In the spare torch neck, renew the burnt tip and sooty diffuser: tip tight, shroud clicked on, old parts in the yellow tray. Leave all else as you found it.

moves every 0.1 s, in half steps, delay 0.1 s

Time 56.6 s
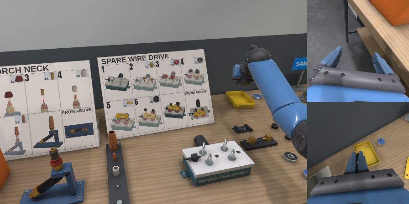C528 R595591464513564576599500483009e591574341 L425627273422557525530500595094e525590200

R526536545500504500500
R511530524500502500500
R503522511
R499514504
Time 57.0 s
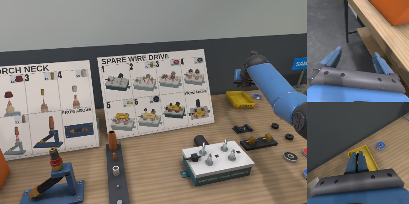C528 R601599472515564575598500480009e593566348 L425627273422557525530500595094e525590200

R500506500
hold
hold
hold
R503508505
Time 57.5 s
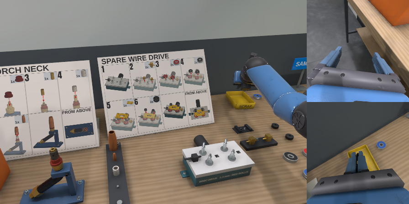C528 R601600473515564575598500480009e593566349 L425627273422557525530500595094e525590200

R505518510
R511528514
R512538516
R507542511
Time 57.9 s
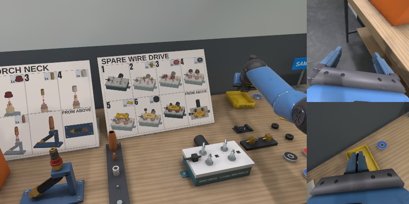C528 R602604475515564575598500480009e594563351 L425627273422557525530500595094e525590200

R503542503
R500534500502500501500
R498524499
R499518498
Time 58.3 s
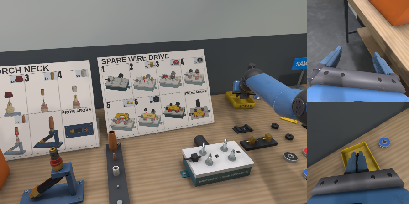C528 R603613476515564575598500480009e594560353 L425627273422557525530500595094e525590200

R500510500
R500504500
R500500500
hold
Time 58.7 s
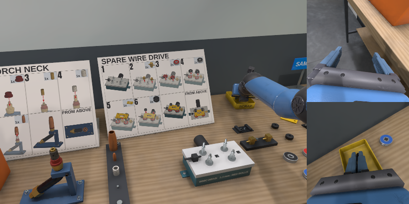C528 R603616476515564575598500480009e594559354 L425627273422557525530500595094e525590200

hold
R500498500500500500520
hold
hold
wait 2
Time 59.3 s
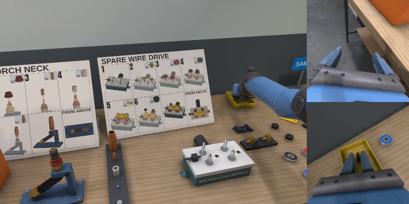C528 R603616476515564575598500480029e594559354 L425627273422557525530500595094e525590200

hold
R500498500
R500484500
R501468498
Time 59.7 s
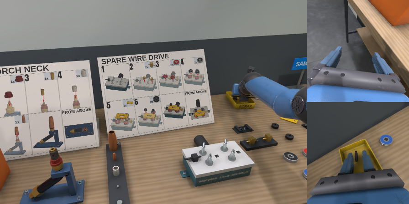C528 R603616476515564575598500480029e594559354 L425627273422557525530500595094e525590200

R497458491
R490454478
R476456453500498500500
R463464428500496500500
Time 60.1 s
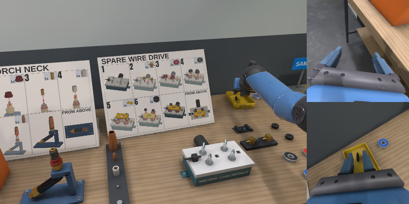C528 R602607474515564575598500480029e594565350 L425627273422557525530500595094e525590200

R453472415502494501500
R446474409502492499500
R444478408501490498500
R440478409500490500500
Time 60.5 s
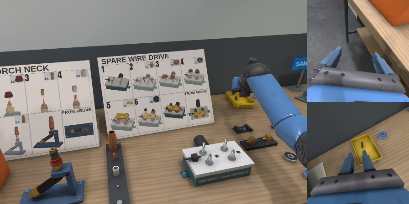C528 R592600456512563577599500485029e591579333 L425627273422557525530500595094e525590200

R437480410502490501500
R437482412502488501500
R434484413502486501500
R432482413502486499500
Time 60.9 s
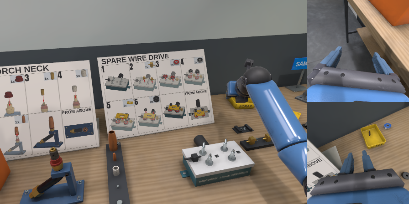C528 R578595437505562578600500493029e588588317 L425627273422557525530500595094e525590200

R430484414501486498500
R427484417500484500500
R426484419502482501500
R424484419502480501500
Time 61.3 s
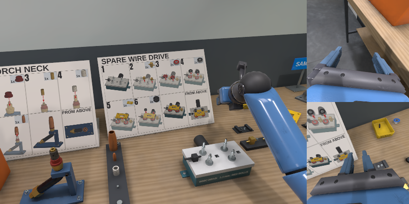C528 R561591416495561579600500506029e587593301 L425627273422557525530500595094e525590200

R422486418502480501500
R420486419502478501500
R417486421502476501500
R415486422501476502500
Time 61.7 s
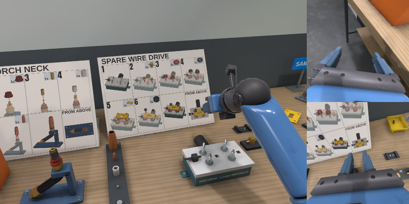C528 R546588400485560579598499519029e587595294 L425627273422557525530500595094e525590200

R412486424501476502500
R412486425502474501500
R409488427502474501500
R409488429501474502500
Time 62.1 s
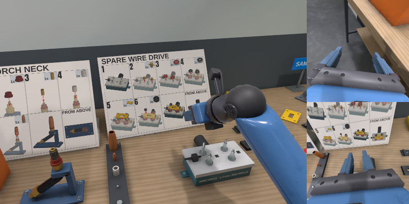C528 R527584383470558576593499537029e588595289 L425627273422557525530500595094e525590200

R406488430501472502500
R404486431502472501500
R403488433500474500500
R403490435499474502500
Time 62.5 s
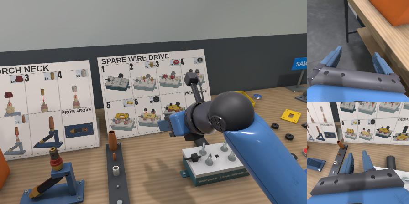C528 R504581366454557568583499556029e583595289 L425627273422557525530500595094e525590200

R399488438501476502500
R401490441501478502500
R398490442501478502500
R397490446501478502500
